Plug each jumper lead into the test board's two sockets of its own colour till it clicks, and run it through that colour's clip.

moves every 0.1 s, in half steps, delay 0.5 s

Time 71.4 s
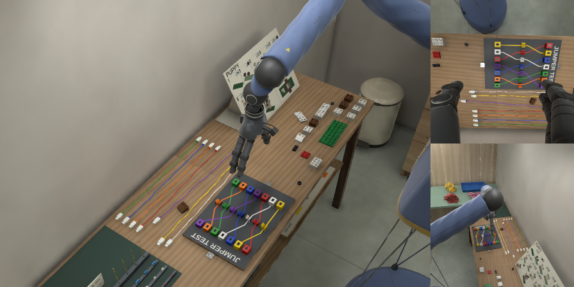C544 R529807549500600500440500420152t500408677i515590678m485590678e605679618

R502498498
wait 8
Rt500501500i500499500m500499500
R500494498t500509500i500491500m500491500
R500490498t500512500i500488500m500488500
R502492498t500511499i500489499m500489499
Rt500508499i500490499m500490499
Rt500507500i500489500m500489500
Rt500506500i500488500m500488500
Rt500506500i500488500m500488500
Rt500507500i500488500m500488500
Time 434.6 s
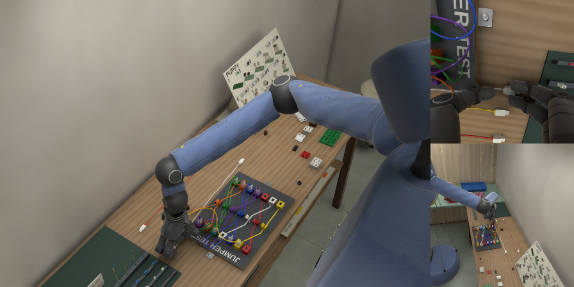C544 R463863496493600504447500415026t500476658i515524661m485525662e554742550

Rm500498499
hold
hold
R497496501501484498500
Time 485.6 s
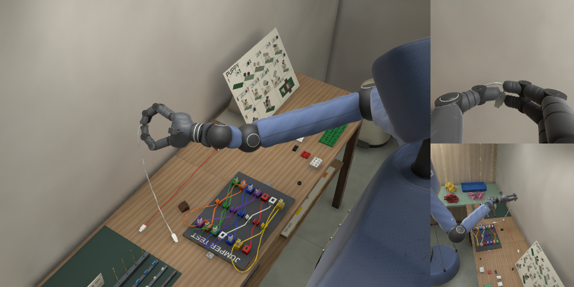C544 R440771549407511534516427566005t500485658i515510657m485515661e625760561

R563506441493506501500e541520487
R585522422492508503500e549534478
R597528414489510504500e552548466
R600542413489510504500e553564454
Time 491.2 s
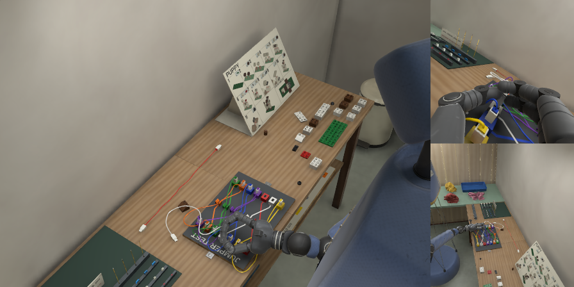C544 R502848502406511531524459588000t500489659i515501655m485514661e668793525

R498502499
R498502499
R499502497
R501502498
R501504498e496496505
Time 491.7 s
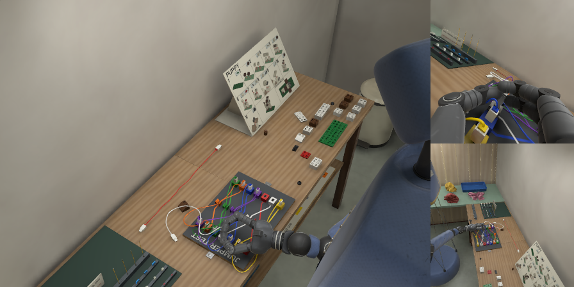C544 R502849502406511531524459588000t500489659i515501655m485514661e668793525

R502504496
hold
hold
R501502498500496500500t500519486i500494497m500477488
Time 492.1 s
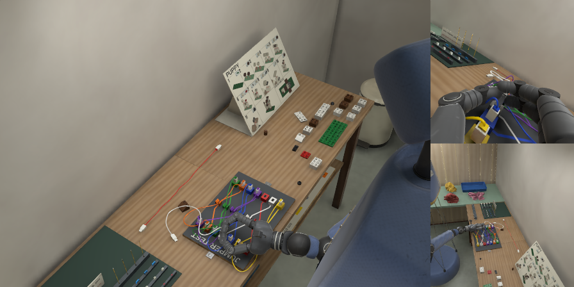C544 R502850502406511531524459588000t500489659i515501655m485514661e668794525

R503504499500492500500
R503506497
R504510495
R505512493
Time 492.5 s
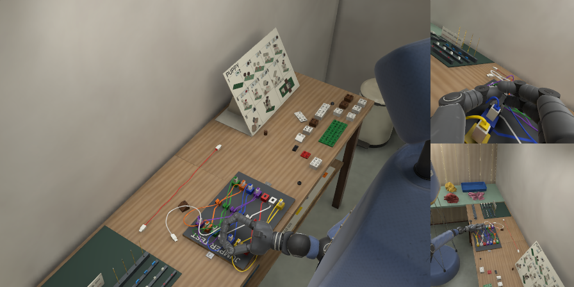C544 R502850502406511531524459588000t500489659i515501655m485515662e667793526

R504514495
hold
hold
R502502496t500519485i500493495m500475487
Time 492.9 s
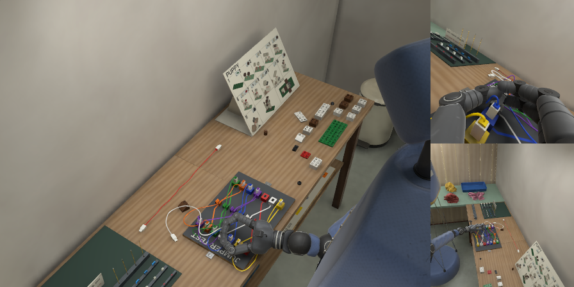C544 R502851502404511527521459589000t500490659i515501656m485515662e668792527

R502498496t500519486i500493496m500479489
Rt500513489i500498498m500481490
Rt500502496i500508502m500492495
Rt500493500i500514504m500500498
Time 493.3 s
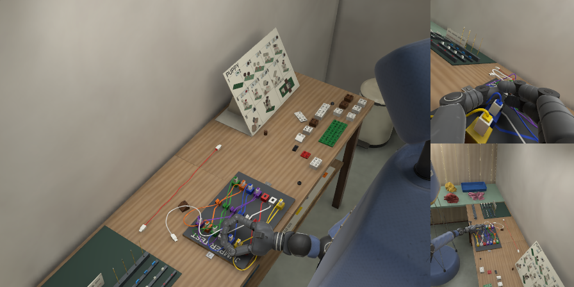C544 R502852502404511527521459589000t500490660i515501656m485515662e668792527

Rt500492500i500514504m500501498
Rt500492500m500501498
R500496496t500495499m500500497
Rt500497499i500503501
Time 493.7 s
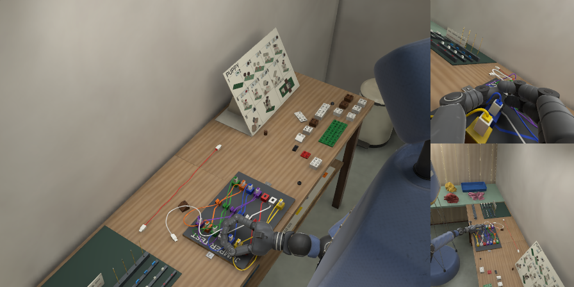C544 R502852502404511527521459589000t500489660i515502656m485515662e668792527

Rt500496499i500505501m500500497
R501494498
R501492498i500505501
Rt500500501i500502500m500499498
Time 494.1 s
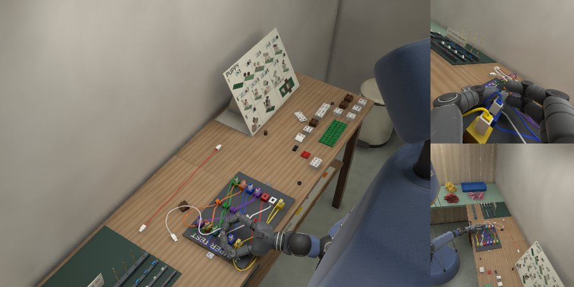C544 R502852502404511527520459589013t500481659i515515660m485518661e668792527

R502496496t500502501i500499500
hold
Rt500502500m500500501
R499494497t500499500i500501500m500501502
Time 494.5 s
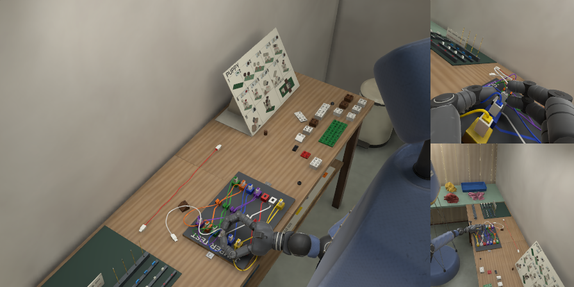C544 R502851502404511527521459589019t500477658i515520661m485519659e668792527

R501478498t500499500m500502502
R502458496m500501501
R508438492502498501500e514472522
R510424487508498497500e516466527
R500426485538492484500e508464532
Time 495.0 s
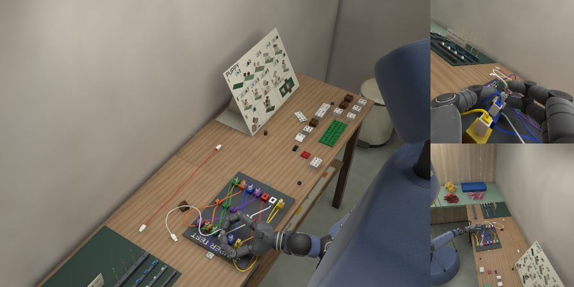C544 R503851502404511527521459589017t500479659i515519660m485519659e668792527

R486438483568486471500e494468534
R476450481583480465500e482472536
R473458482587478462500e478474536
R472460483589474463500e475472537
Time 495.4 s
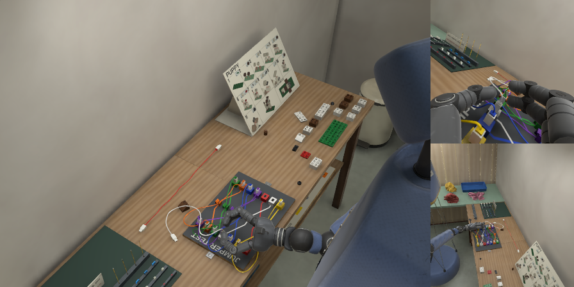C544 R504841501404511527520458589019t500478659i515520661m485520660e671787530

R472462483591470464500e472470538
R473462482591466464500e470466539
R472460483591464464500e465464539
R469468486589462463500e459460543
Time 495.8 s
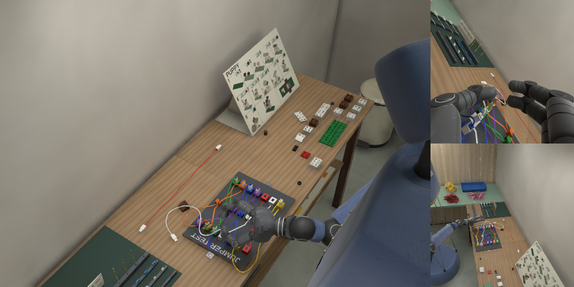C544 R500829497405519524498418558019t500478659i515520661m485520660e667782537

R468474488587460462500e451456546
R466482494581456459500
R464490497576456457500
R465496500571456459500
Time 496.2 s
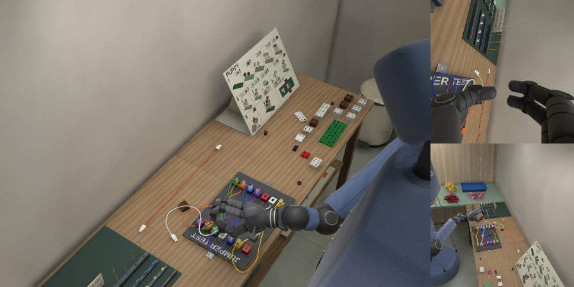C544 R495821494407530520468406491019t500478659i515520661m485520660e660777545

R465496500563456462500e422424557
R469496501556456463500
R471498500548458465500
R474498499545458467500
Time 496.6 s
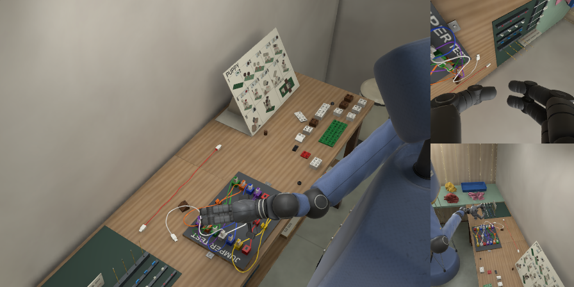C544 R488817493412545516458444429019t500478659i515520661m485520660e647768554

R473498501543454467500e393424534
R470500500544448465500e378416529
R466500502547442462500
R463502504549434458500
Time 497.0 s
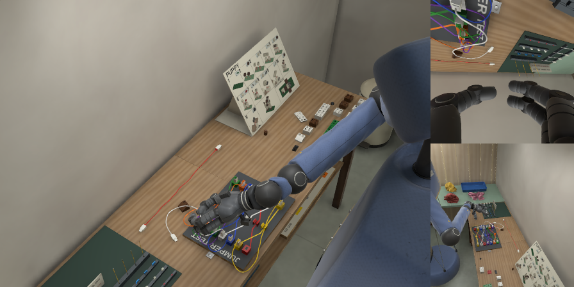C544 R481818493422560514477494403019t500478659i515520661m485520660e629754564

R465508504550426456500
R467518510546420455500e380416495
R469528515542416455500
R474536519536416457500
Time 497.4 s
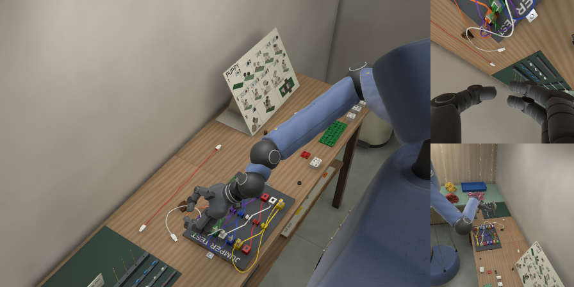C544 R475818494432572511516529406019t500478659i515520661m485520660e606739570

R480544522529414460500
R481546522523414462500
R481544524518414464500e423468472
R481542522512414468500e421470467
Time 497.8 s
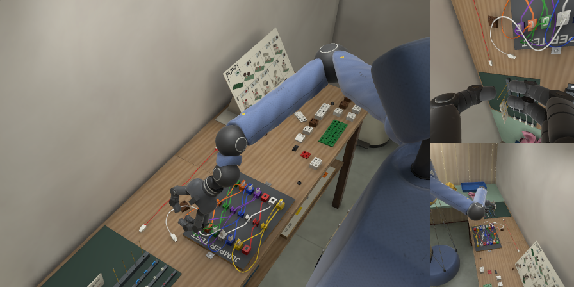C544 R468822496450587507571545446019t500478659i515520661m485520660e581723569

R481542522508416471500e422478463
R481546522505418474500e422490459
R485556520500426476500e427502457
R489564515497444481500e439514460
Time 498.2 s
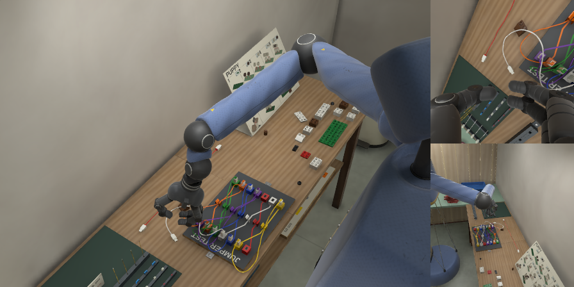C544 R464832501474597502596526511019t500478659i515520661m485520660e564715564

R495564507500470491500e461528470
R500554500501490498500e484536482
R502528496
R501506498
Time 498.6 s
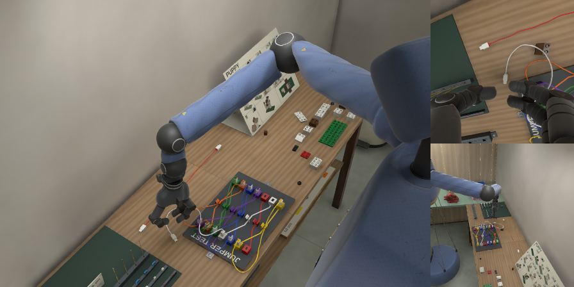C544 R460843506496600497574505567019t500478659i515520661m485520660e548712555

hold
hold
R499518497
R499536497
